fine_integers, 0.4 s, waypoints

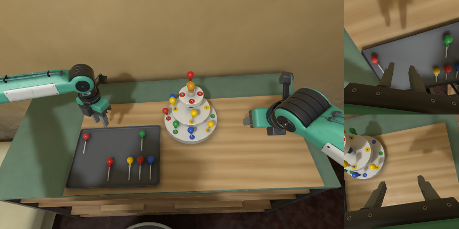R 611 -277 243, 41 14 -90, 33 -94 0, 70. L 525 275 130, -16 0 -99, -14 -99 2, 33. Base. Camera 246 -153 763, 51 22 -83, 31 -95 -7
61149,-27654,24260,-29470,-5079,-6812,7023,52459,27503,12980,31155,-2145,-2510,3251,0,0,0

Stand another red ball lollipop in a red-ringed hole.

61137,-27607,24292,-29471,-5076,-6812,7023,46345,34338,9442,30034,3598,-6415,3747,-20,1,3
